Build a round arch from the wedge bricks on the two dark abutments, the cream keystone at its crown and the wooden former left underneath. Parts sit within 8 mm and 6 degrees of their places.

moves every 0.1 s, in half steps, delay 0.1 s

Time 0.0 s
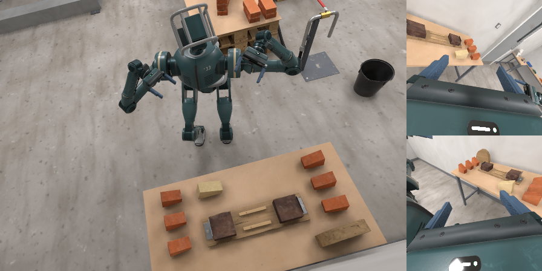C560 R423750463578535448450486415110e347797481 L523729454456528415414459531110e593772507

hold
R500496500 L500496500
R500486500e500486500 L500486500e500486500
R500470500e500470500 L500470500e499472498
R500456500e500456500 L500456500e499456502
R500446500e499446498 L500446500e501444511
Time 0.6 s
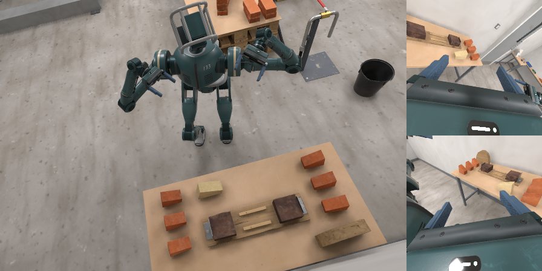C560 R423744463578535448450486415110e346792481 L523723454456528415414459531110e593766508

R500444500e499442498 L500444500e501442513
R500448500e499448498 L500448500e500446506
R500456500e500456500 L500456500e500456500
R500458500e500458500 L500458500e499460496
R500460500e500462500 L500462500e499462496
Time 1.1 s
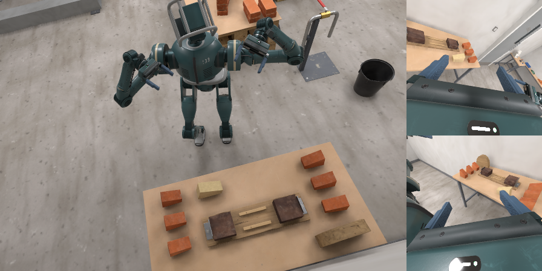C560 R423731463578535448450486415110e346778480 L523710454456529415414459530110e594752509

R500460500e500460500 L500460500e500460500
R500460500e500460500 L500460500e500460500
R500462500e500462500 L500460500e501462498
R500464500e499464502 L500464500e499464498
R500472500e503474505 L500472500e499474487
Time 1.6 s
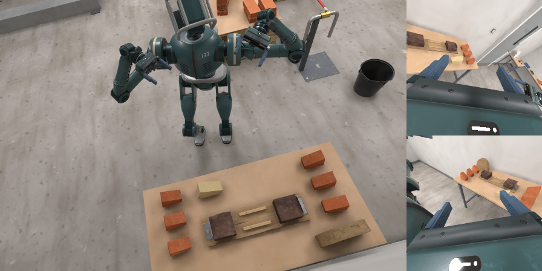C560 R423721463578535448450486415110e346768480 L523700454456528415414459531110e594742509

R500484500e503488505 L500486500e499488483
hold
hold
hold
hold
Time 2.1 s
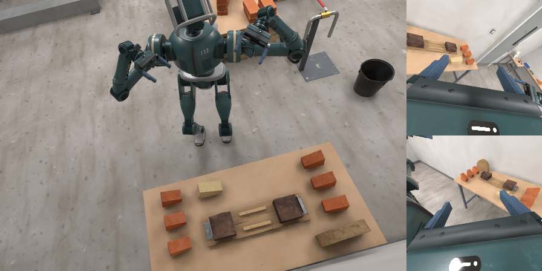C560 R423719463578535448450486415110e347767481 L523698454456528415414459531110e593741507

R500500500
B503501501
B510503503
B518507506
B527510509
B535513512
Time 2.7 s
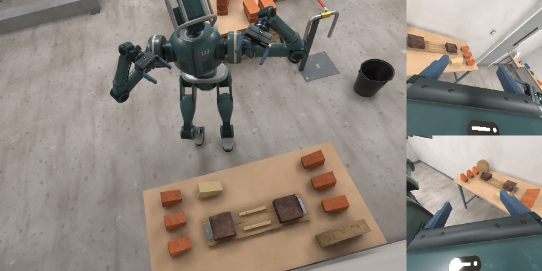C560 R426719456579535449451486414110e349767473 L526698449458528414413459529110e596741502

B543515514
B549518516
B554520518
B559523520
B563524521
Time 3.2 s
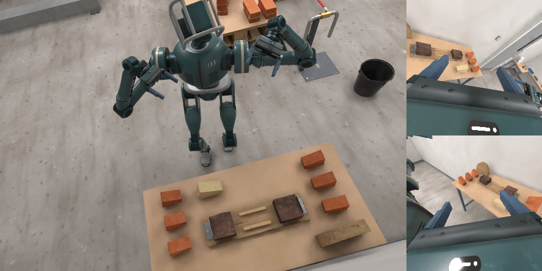C560 R437719431581535453456486412110e361767439 L537698429462528412412459525110e605741484

B565525522
B568526523
B568526523
B568526523
B567525523
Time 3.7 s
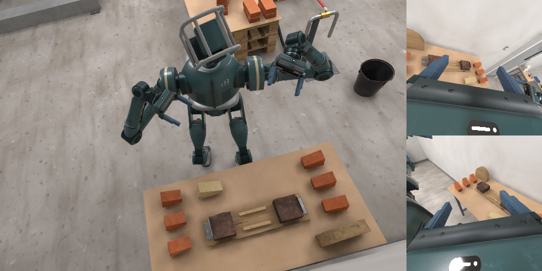C560 R459719390585535461464486408110e381767396 L559698397470528409410459517110e621741460

B564524522
B561523520
B557521519
B552519517
B546517516
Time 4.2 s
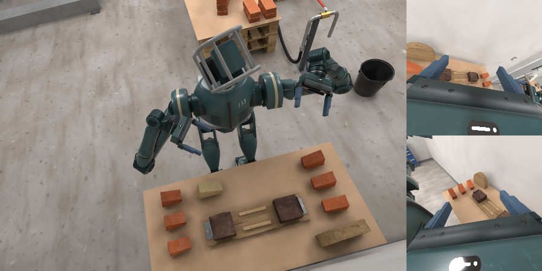C560 R478719361588535467470486406110e401767359 L577698375476528407409459511110e635741440

B539515513
B531512511
B523508508
B515505505
B507502502
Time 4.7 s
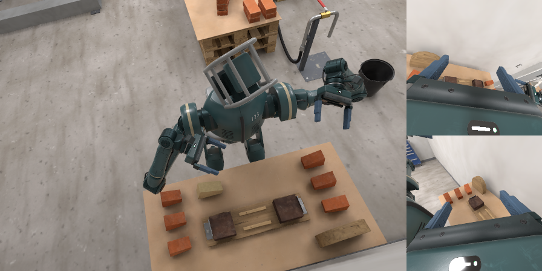C560 R491719344589535471474486404110e412767341 L589698362480528406409459507110e643741431

hold
hold
hold
hold
R494508492500500500473 L505510489500502500473
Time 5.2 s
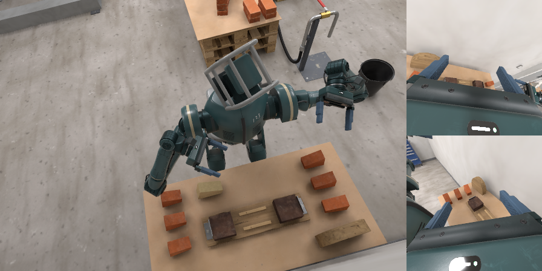C560 R491719344589535471474486404110e412767341 L589698362480528406409459507110e643741431

R485516485499498502500 L510522480501504498500
R473532471501496504500 L517542461504512493500
R462544460502494507500 L524558446506518487500
R454556451504492509500 L524566440507524483500
R448562448502490513500e484552549 L523566442507528481500
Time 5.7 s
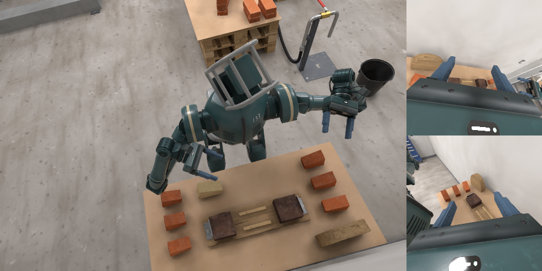C560 R483728336589539475479486403083e411779349 L593710351471533410408466517083e642756418

R447564447502488515500e472534552 L524566445507530481500
R443566446502488515500e459518555 L526566445508532479500
R445566447504486516500e454504551 L524566445508532479500
R445566447504486516500e451488546 L524564446508530479500
R445566445504488516500e458484536 L526566445508530479500
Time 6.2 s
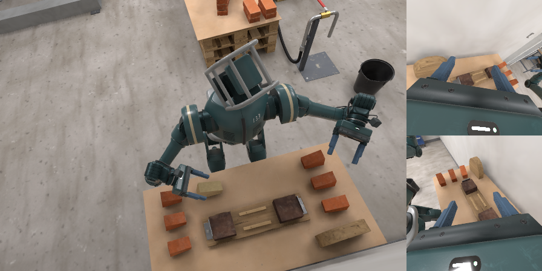C560 R470743324586549486492487401083e402783362 L599725338455544422410479539083e638767412

R445566447502488515500e461476528 L528566446508530479500
R445566447502486515500e460464524 L528566446507530481500
R443566446502488515500e467460513 L528566448507530481500
R443568446504488516500e474460503 L528568448506532479500
R443568446501488517500e483464493 L528568448506532479500
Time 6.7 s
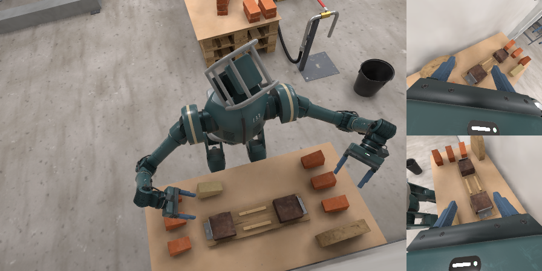C560 R455761310580560498505489401083e393775367 L605743324445558440422490562083e637768405

R443566446501486517500e490464485 L528566448508530479500
R445566447502486515500e496466478 L528566448508530479500
R443568446504488516500e502468471 L528568446508530479500
R442568448502488515500e510472465 L528568448507530481500e487476451
R442568448502488515500e518476459 L530568448506530481500e485470450
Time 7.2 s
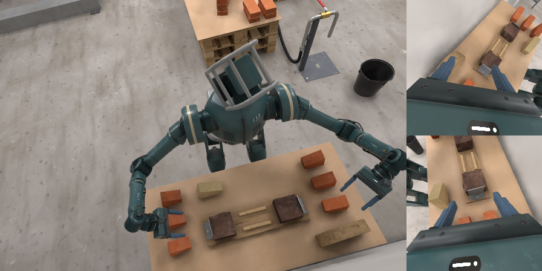C560 R439780295570570510520494402083e393767361 L613763309442573464444497583083e633764390

R444570448502488515500e526478453 L531568449506528479500
R445572447502488515500e536484446 L530570448508530479500
R445572447502488515500 L530572448508530479500
R455564456501490513500 L529570450505524483500
R464556465501492511500 L525568455502518486500
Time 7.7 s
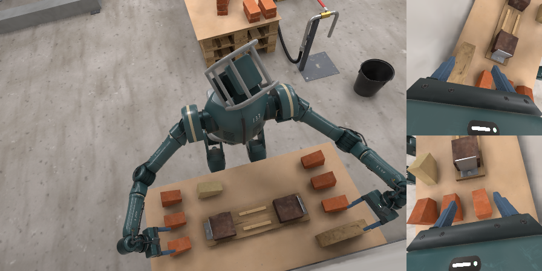C560 R426796284561577519530499405083e402763347 L619780298448584482466499594083e624756373

R476542476 L517554470500512492500
R488528484 L509536482502506494500
R496516493 L505518491
hold
R502502501499500502500
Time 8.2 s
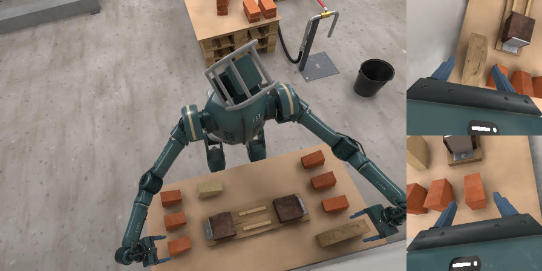C560 R421804279558579520532501405083e408761341 L623790292452587488474499597083e618752366

hold
hold
L497510503497500503500
L494526507496500505500
L484550504497500510500
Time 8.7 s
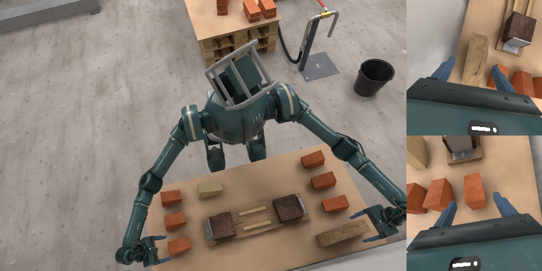C560 R421804280558579520532501405083e408761342 L622792293450586486474500597083e619755368

L476564497497500512500
L475566493
L479558494499500504487
L483540495
L488526497
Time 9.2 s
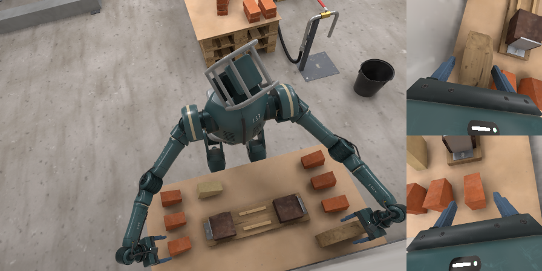C560 R421804279558579520532501405083e408761342 L616807292445582485474500597070e618763369

L496514499
hold
hold
L500498500501500498460
L500498500501500498460
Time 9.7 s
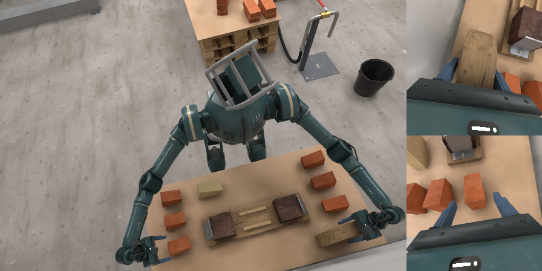C560 R421804279558579520532501405083e408761342 L616809292445582485474500597070e617764369

L500500500500500500460
hold
hold
L500500500500500500460
L501500498500498500460
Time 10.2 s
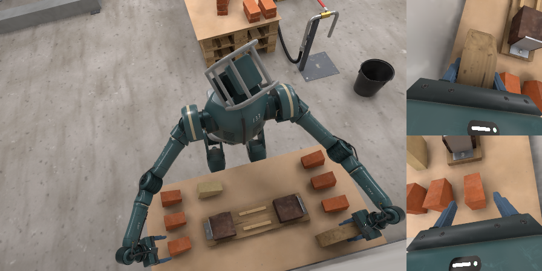C560 R421804280558579520532501405083e408761342 L616809292445583486474500597054e617764369

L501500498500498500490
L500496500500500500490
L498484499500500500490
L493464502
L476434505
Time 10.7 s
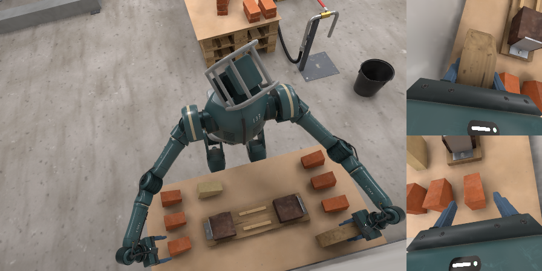C560 R422804279558579520532501405083e408761342 L615805292446583486473499596054e618764370

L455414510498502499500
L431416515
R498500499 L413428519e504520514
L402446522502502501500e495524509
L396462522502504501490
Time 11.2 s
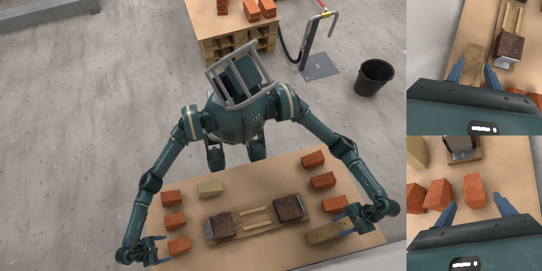C560 R421804279558579520532501405083e408761341 L594786296446583485474500597044e621767374

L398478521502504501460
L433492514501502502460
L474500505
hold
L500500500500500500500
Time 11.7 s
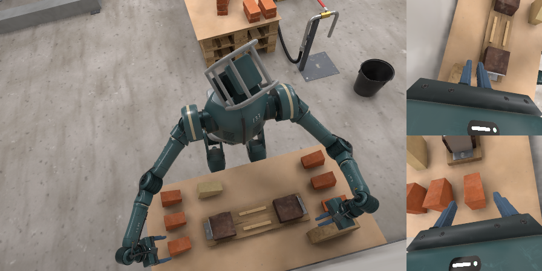C560 R421804279558579520532501405083e408761341 L583784299445582486475500597004e619769374

hold
hold
L513502499500500500540
L527504501500500500540
L550504500500500500540
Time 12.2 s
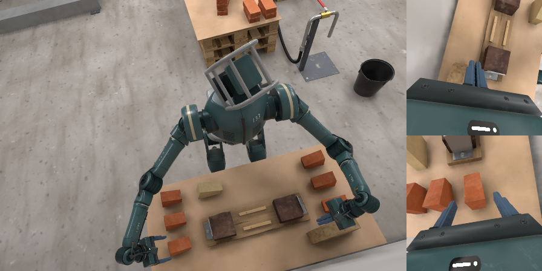C560 R421804279558579520532501405083e408761341 L585784299445583486475500597011e620769375

L569506499500498500540
L585508495500498500540
L590510493500498500540
L583514493500498500540
L568518495500498500536
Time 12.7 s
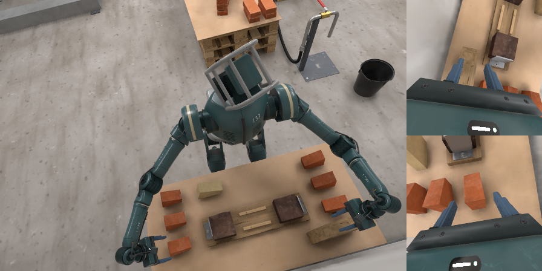C560 R421804279558579520532501405083e408761341 L608787297445582486474499596060e623764375

L545520496
L526518497
L509512496
L502504499
hold
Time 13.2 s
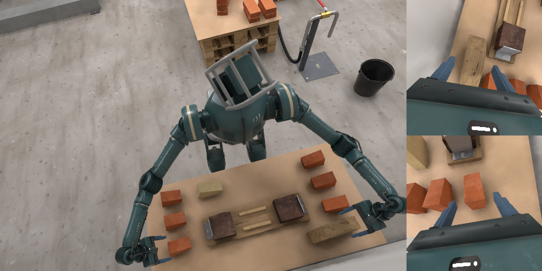C560 R421804279558579520532501405083e408761341 L613790296446583485474499596083e623762375

hold
L496512499
L492526498
L484548497
L479562494
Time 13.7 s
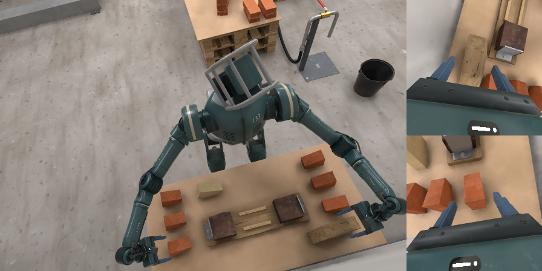C560 R421804279558579520532501405083e408761341 L611795296446583485473500596083e622765375

L477566493
L479554494500500500487
L485540496
L490526497
L496512499
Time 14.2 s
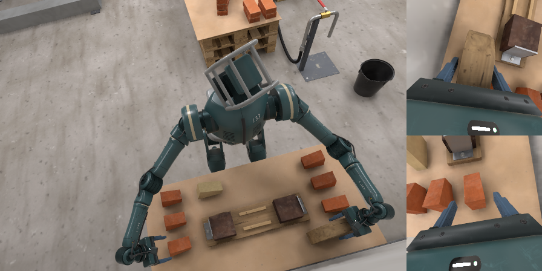C560 R421804279558579520532501405083e408761341 L606808295445583486474499596070e620770376

hold
hold
L500500500500500500460
L500500500500500500460
L500500500500500500460
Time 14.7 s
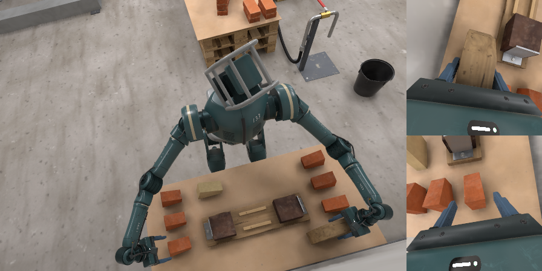C560 R421804279558579520532501405083e408761341 L606809295445583486474499596054e620771376

L500500500500500500460
L500500500500500500490
L500500500500500500490
L500498500500500500490
L500486500
L496470501
L482440503500500500500
L465420507e502492499
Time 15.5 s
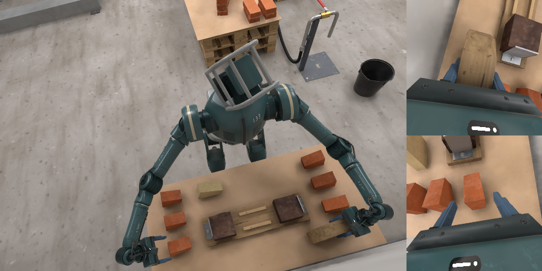C560 R422804279558579520532501405083e408761341 L605806295446583486474499596054e621770376

L445414509
L425424514500502500500
L411440518
L403450520499504502500
L401462519
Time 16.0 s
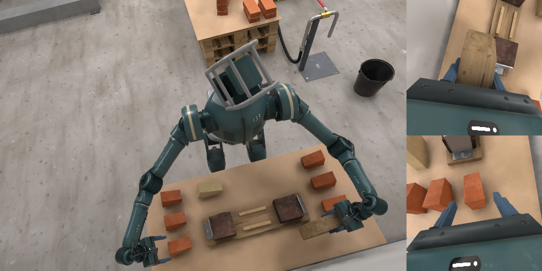C560 R421804279558579520532501405083e408761341 L585787299446583486474499597054e620770376

L399470519500502500500
L396478520500502500500
L396482520500504500500
L396488520e465518477
L396492520
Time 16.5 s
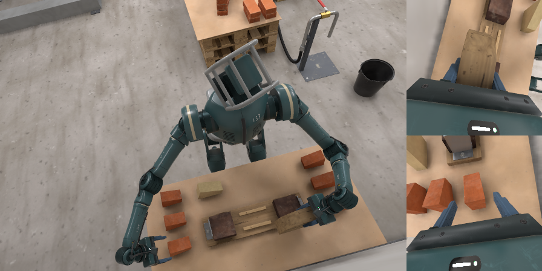C560 R421804279558579520532501405083e408761341 L561782304445583487476499597054e614773371

L394498521500502500500
L396500520
L394506520500502500500
L399510519500502500500
L407516519
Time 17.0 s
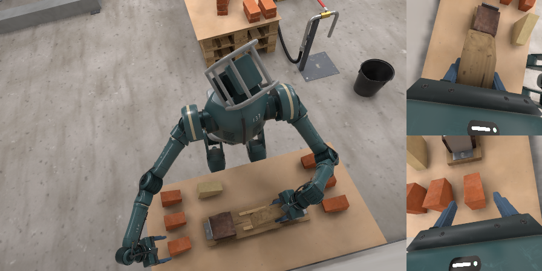C560 R421804279558579520532501405083e408761341 L534783310445583488477499597054e603777365

L425520516
L451522511e470520496
L475518507
L491510504
hold
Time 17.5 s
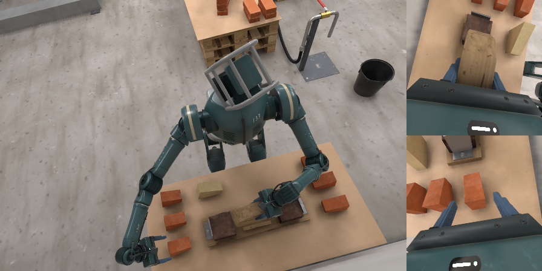C560 R421804279558579520532501405083e408761341 L519788313445583488478500597054e596781364

hold
hold
R503508503 L498504499500502500500
R511518505 L498512499
R518536509501500498500 L498526499
R523550513501498496500 L500532500
